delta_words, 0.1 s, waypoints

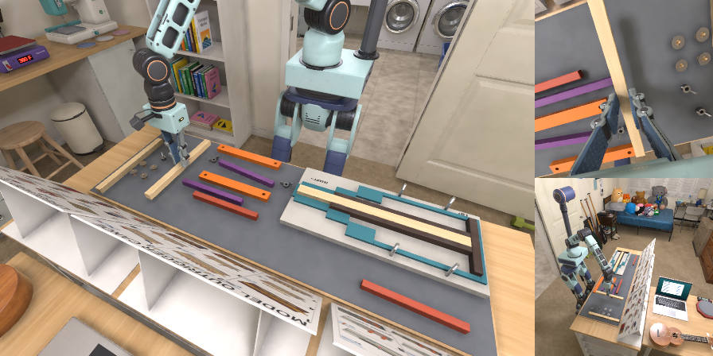R -270 519 606, -1 100 -1, -89 0 45, 19. Base. Camera 610, -1 71 71, 100 1 0

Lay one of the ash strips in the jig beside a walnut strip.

R right 68 up 24 near 25 cw 10 close 19 B500500501
